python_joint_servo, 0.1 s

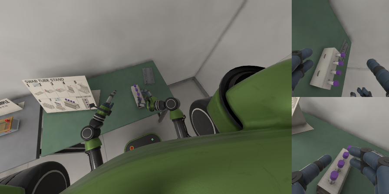R joints 7 -34 140 57 -81 22, 405 -109 209, 88 32 -35, 44 -84 33, 29, tips 0 -24 145, 12 23 146, -12 23 147. L joints -1 -31 131 96 -44 74, 442 75 226, 75 -48 -45, 17 -52 84, 93, tips 0 56 146, 12 -55 146, -12 -54 147. Torso joints 646. Base. Camera 89 -23 832, 42 -16 -89, -36 -93 0
right.servo_j([0.119, -0.596, 2.436, 0.988, -1.413, 0.379])
right.gripper.move(0.029)
right.move_thumb(0.000, -0.024, 0.145)
right.move_index(0.012, 0.023, 0.146)
right.move_middle(-0.012, 0.023, 0.147)
left.servo_j([-0.014, -0.545, 2.281, 1.679, -0.769, 1.286])
left.gripper.move(0.093)
left.move_thumb(0.000, 0.056, 0.146)
left.move_index(0.012, -0.055, 0.146)
left.move_middle(-0.012, -0.054, 0.147)
torso.move(0.646)
base.move(0.000, 0.000, 0.000)

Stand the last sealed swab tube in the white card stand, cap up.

right.servo_j([0.107, -0.562, 2.487, 0.944, -1.493, 0.500])
right.move_index(0.012, 0.022, 0.146)
